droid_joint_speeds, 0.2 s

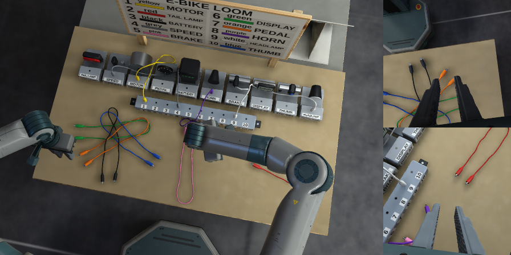R joints 100 16 -117 102 86 -86 -23, 592 -127 971, 12 -38 -92, -95 -31 1, 28. L joints 115 68 -122 120 101 -84 48, 450 399 1032, -15 -1 -99, 0 100 -1, 28. Torso joints 775. Base. Camera 340 -67 2308, 22 5 -98, 19 -98 -1

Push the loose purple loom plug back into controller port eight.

[-0.21, -0.21, -0.18, -0.06, -0.61, 0.28, -0.61, 0.78, -0.02, -0.01, 0.03, -0.01, 0.02, -0.02, 0.02, 0.78, 0.000, 0.000, 0.000, 0.00]
